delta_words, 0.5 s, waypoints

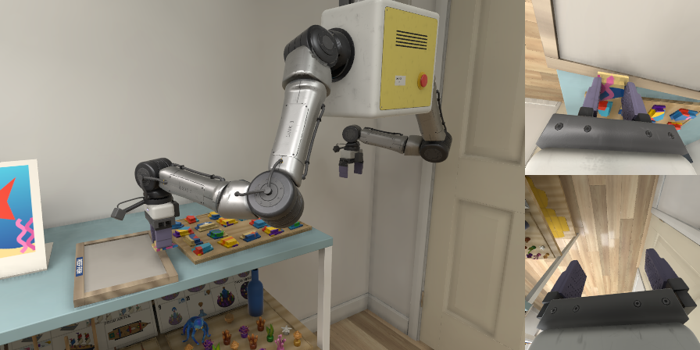R 382 347 1493, 0 100 0, 77 0 64, 94. L -267 360 835, 0 100 0, -51 0 86, 34. Base. Camera 1287, 0 23 97, 100 2 0

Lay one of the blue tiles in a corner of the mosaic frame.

R right 0 L left 96 near 104 cw 4 close 4 B500500500
